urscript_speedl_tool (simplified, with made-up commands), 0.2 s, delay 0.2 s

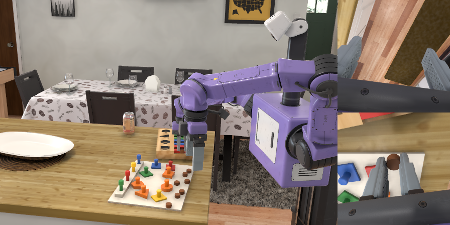R 74 671 1644, 0 100 -1, 100 0 -2, 21. L 82 453 1029, 0 100 0, 13 0 -99, 94. Base. Camera 757, 1 29 96, 100 -2 0

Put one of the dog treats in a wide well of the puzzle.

right: speedl(in_tool([0.125, -0.013, 0.026, 0.00, 0.00, 0.00]), a=5)
right: rq_move(255)
left: speedl(in_tool([0.000, 0.000, 0.000, 0.00, 0.00, 0.00]), a=5)
left: rq_move(0)
set_base([0.000, 0.000, 0.00])
